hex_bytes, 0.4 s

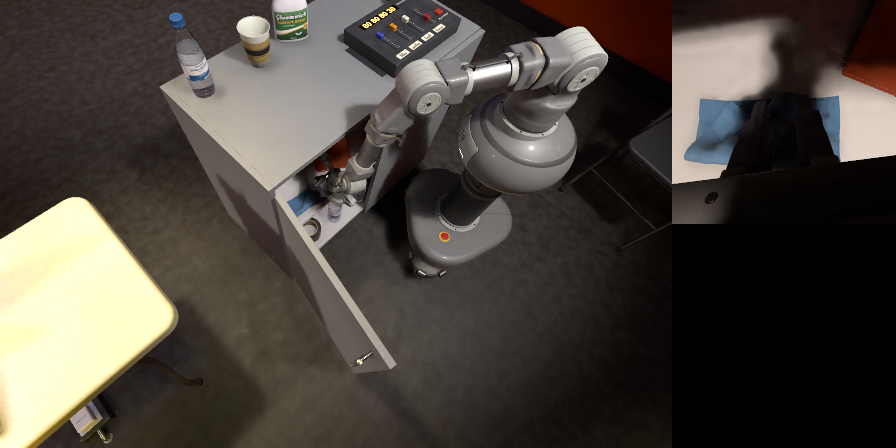R -23 1006 631, -50 75 43, 65 0 76, 24. Camera 1536, 5 90 42, 100 -5 0

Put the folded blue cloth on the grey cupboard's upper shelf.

77165E6FC8037637FDBEF
